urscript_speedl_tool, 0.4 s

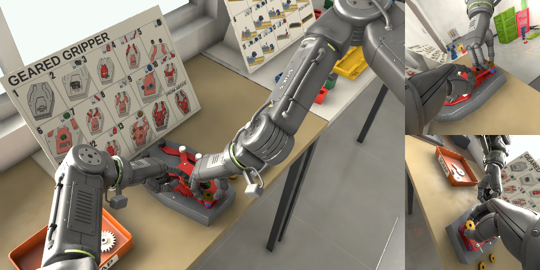R 22 626 431, 2 100 0, -97 2 23, 15, tips 12 26 104, 20 55 105, 5 53 105, -8 36 47, -18 35 43. L -66 635 440, 35 93 -5, -68 22 -69, 0, tips 27 -65 79, 24 -92 102, 4 -33 54, -8 -31 50, -19 -31 46. Base. Camera 701, 1 72 69, 100 -1 0

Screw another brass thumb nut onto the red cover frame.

speedl(in_tool([0.000, 0.000, -0.001, -0.01, 0.01, 2.12]), a=5) # right
rq_move(253) # right
set_thumb([0.000, 0.000, 0.000]) # right
set_index([0.000, 0.000, 0.000]) # right
set_middle([0.000, 0.000, 0.000]) # right
set_ring([0.000, 0.000, 0.000]) # right
set_little([0.000, 0.000, 0.000]) # right
speedl(in_tool([0.000, 0.000, 0.000, 0.00, 0.00, 0.00]), a=5) # left
rq_move(255) # left
set_thumb([0.000, 0.000, 0.000]) # left
set_index([0.000, 0.000, 0.000]) # left
set_middle([0.000, 0.000, 0.000]) # left
set_ring([0.000, 0.000, 0.000]) # left
set_little([0.000, 0.000, 0.000]) # left
set_base([0.000, 0.000, 0.000])
